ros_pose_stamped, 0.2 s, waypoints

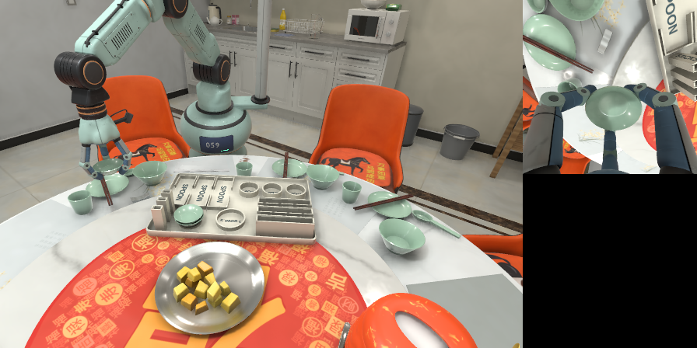R 499 -272 159, 0 -1 -100, 92 39 0, 45, tips 0 -30 146, 26 15 146, -26 16 146. Base. Camera 1200 28 569, -83 12 -54, 13 99 2
pose: {position: {x: 0.4994, y: -0.2719, z: 0.1589}, orientation: {x: 0.551, y: 0.834, z: -0.003, w: 0.004}}
gripper: {position: 0.0445}
thumb: {thumb_x: 0.0000, thumb_y: -0.0302, thumb_z: 0.1460}
index: {index_x: 0.0263, index_y: 0.0148, index_z: 0.1461}
middle: {middle_x: -0.0261, middle_y: 0.0155, middle_z: 0.1462}
base: {forward: 0.0000, left: 0.0000, turn_left: 0.000}

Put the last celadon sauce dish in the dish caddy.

pose: {position: {x: 0.5703, y: -0.1200, z: 0.1589}, orientation: {x: 0.559, y: 0.829, z: 0.001, w: 0.002}}
gripper: {position: 0.0544}
thumb: {thumb_x: 0.0000, thumb_y: -0.0354, thumb_z: 0.1461}
index: {index_x: 0.0305, index_y: 0.0178, index_z: 0.1461}
middle: {middle_x: -0.0302, middle_y: 0.0176, middle_z: 0.1462}
base: {forward: 0.0003, left: 0.0004, turn_left: -0.001}
